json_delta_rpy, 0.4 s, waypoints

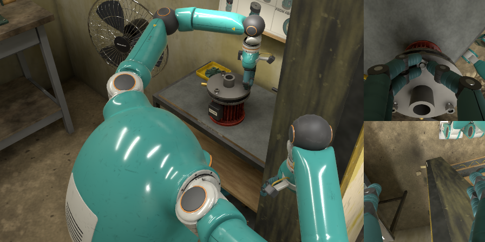R 182 -344 301, 0 0 -100, 0 100 0, 126, tips 0 -75 146, 12 74 147, -12 74 147. L 519 204 176, -1 1 -100, -76 -65 0, 6, tips 0 12 145, 12 -12 146, -12 -12 146. Base. Camera -272 -660 1024, 38 64 -66, 85 -53 -3

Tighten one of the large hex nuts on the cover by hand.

{"right": {"position": {"x": 0.3, "y": -0.4, "z": 0.0}}, "left": {"position": {"x": -0.1, "y": 2.0, "z": -1.0}, "rotation": {"roll": -0.7, "pitch": 0.0, "yaw": -50.9}, "grip": 0.00, "thumb": {"thumb_x": 0.0, "thumb_y": -1.9, "thumb_z": 0.0}, "index": {"index_x": 0.0, "index_y": 2.0, "index_z": 0.0}, "middle": {"middle_x": 0.0, "middle_y": 1.3, "middle_z": -0.1}}, "base": {"forward": -0.2, "left": -0.2, "turn_left": 0.0}}
